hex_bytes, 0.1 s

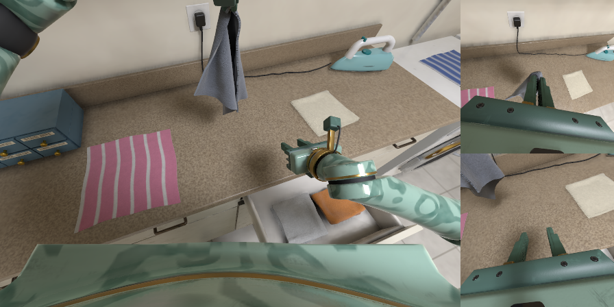R 175 424 292, -17 61 77, 97 -3 24, 38. L -1 139 414, 6 71 70, 100 0 -8, 6. Base. Head 0 58. Camera 1461, 0 85 53, 100 0 0

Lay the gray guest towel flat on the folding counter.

85B7628428088D081EAE1800800800800800800EF2800800800800800
